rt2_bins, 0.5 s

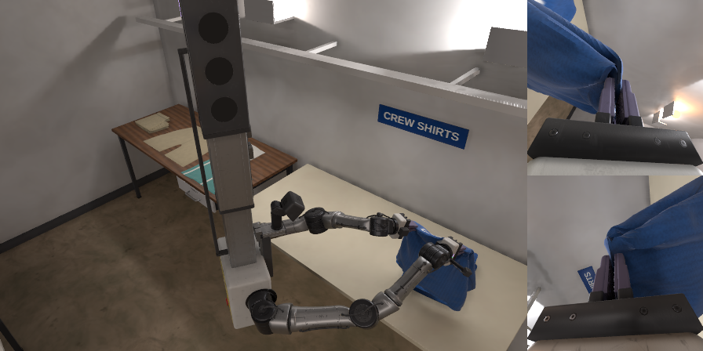R 812 -282 417, 91 28 -32, -30 -10 -95, 4. L 712 -114 418, 95 9 -31, 31 2 95, 7. Base. Camera -113 -1171 1529, 16 82 -55, 97 -24 -7

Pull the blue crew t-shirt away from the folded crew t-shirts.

0 128 128 128 128 128 128 252 128 128 128 128 128 128 244 128 128 147
